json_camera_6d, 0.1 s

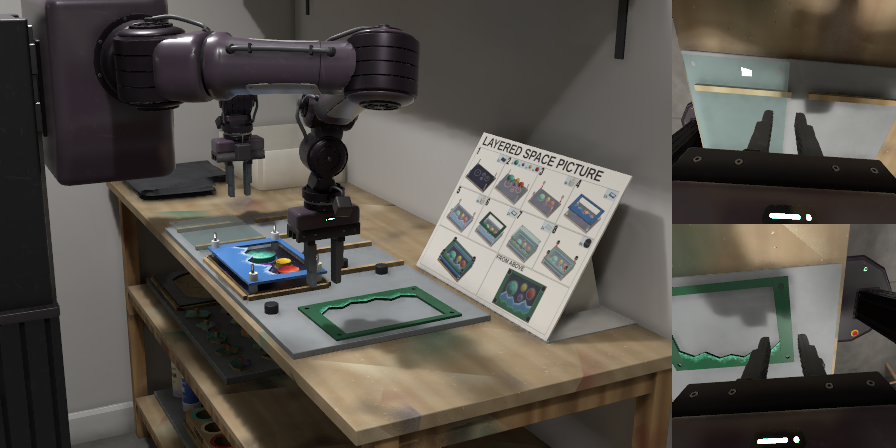R -20 88 1513, 0 96 29, -90 13 -42, 33. L -219 -76 2071, 0 96 28, 91 -12 40, 26. Base. Camera 609, 0 -96 -28
{"right": {"position": [-0.020, 0.088, 1.513], "rotation": [0.437, 0.256, -0.862, -0.900, 0.125, -0.418], "gripper": 0.033}, "left": {"position": [-0.219, -0.076, 2.071], "rotation": [-0.420, -0.252, 0.872, 0.908, -0.117, 0.403], "gripper": 0.026}, "base": [0.000, 0.000, 0.000]}

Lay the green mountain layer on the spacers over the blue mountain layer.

{"right": {"position": [-0.021, 0.102, 1.517], "rotation": [0.439, 0.256, -0.862, -0.899, 0.126, -0.420], "gripper": 0.033}, "left": {"position": [-0.219, -0.076, 2.071], "rotation": [-0.420, -0.252, 0.872, 0.907, -0.117, 0.404], "gripper": 0.026}, "base": [0.000, 0.000, 0.000]}
